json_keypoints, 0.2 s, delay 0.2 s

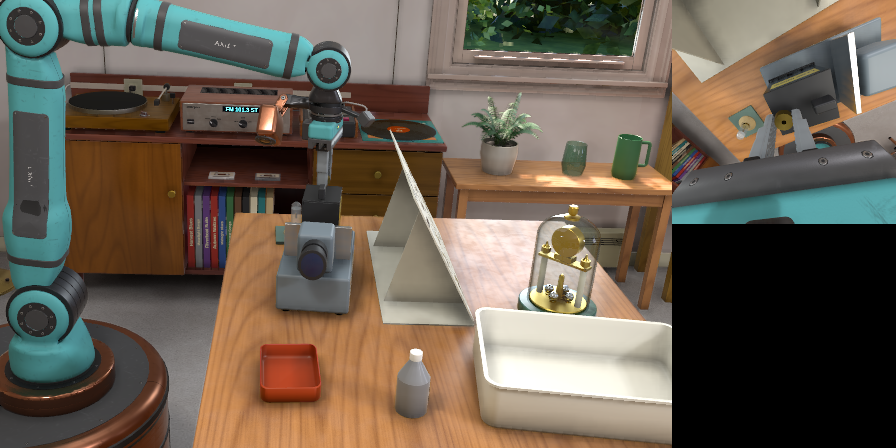R 608 191 203, 0 0 -100, 13 -99 0, 23. Camera 1094 -1246 725, -28 88 -38, 95 32 5
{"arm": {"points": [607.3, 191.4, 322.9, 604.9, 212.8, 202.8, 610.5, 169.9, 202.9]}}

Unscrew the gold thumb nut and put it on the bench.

{"arm": {"points": [604.3, 187.3, 339.7, 602.6, 204.8, 219.7, 606.5, 169.5, 219.7]}}
